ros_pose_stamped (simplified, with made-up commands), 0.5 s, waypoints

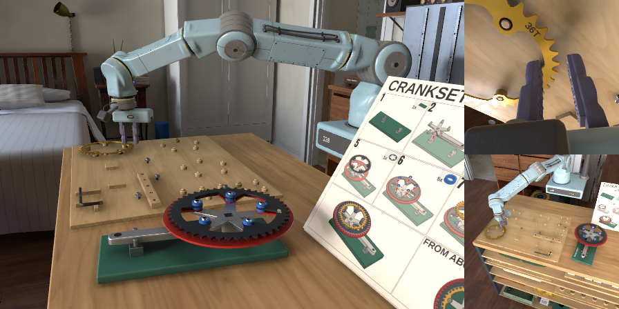R 718 -250 875, -1 -1 -100, -90 44 1, 22. Base. Camera 822 866 1156, -34 -89 -29, -93 35 1
pose: {position: {x: 0.7177, y: -0.2504, z: 0.8747}, orientation: {x: 0.528, y: -0.849, z: 0.000, w: 0.007}}
gripper: {position: 0.0220}
base: {forward: 0.0000, left: 0.0000, turn_left: 0.000}

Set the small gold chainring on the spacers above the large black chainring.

pose: {position: {x: 0.7171, y: -0.2499, z: 0.8566}, orientation: {x: 0.529, y: -0.849, z: 0.000, w: 0.007}}
base: {forward: 0.0001, left: 0.0002, turn_left: 0.000}
